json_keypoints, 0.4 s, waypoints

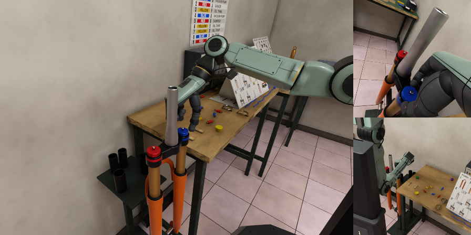R 486 74 305, -10 10 -99, 69 72 0, 24, tips 19 26 149, 19 86 150, 8 53 89, -13 48 79. Base. Camera 300 551 622, 35 -80 -48, -91 -42 3
{"arm": {"points": [498.2, 62.8, 424.3, 471.2, 58.6, 305.4, 501.5, 90.2, 305.5], "thumb": [19.4, 26.4, 148.6], "index": [19.4, 85.9, 150.4], "middle": [8.2, 52.6, 89.2], "ring": [-13.3, 48.3, 79.4]}, "base": [0.0, 0.0, 0.000]}

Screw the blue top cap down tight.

{"arm": {"points": [498.6, 62.1, 424.2, 474.2, 61.4, 305.4, 499.8, 86.7, 305.4], "thumb": [19.4, 31.4, 148.6], "index": [20.4, 79.9, 150.4], "middle": [8.1, 52.9, 88.7]}}
